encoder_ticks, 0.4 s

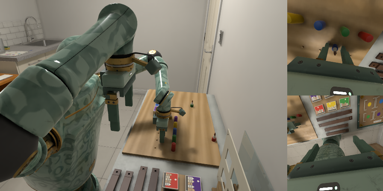R joints 157 40 -88 107 -95 140 -157, 378 -165 341, 0 0 -100, 0 -100 0, 110. L joints 132 38 -119 123 122 -82 -78, 459 154 28, 1 0 -100, 0 -100 0, 38. Torso joints 162. Base. Camera 512 -562 590, -18 88 -43, 98 19 -1
3837,2498,1049,3260,964,3638,256,110,3551,2481,699,3445,3442,1119,1159,38,162,0,0,2048

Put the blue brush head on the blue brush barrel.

3837,2498,1049,3260,964,3638,256,110,3551,2480,699,3443,3443,1118,1157,12,162,0,0,2048
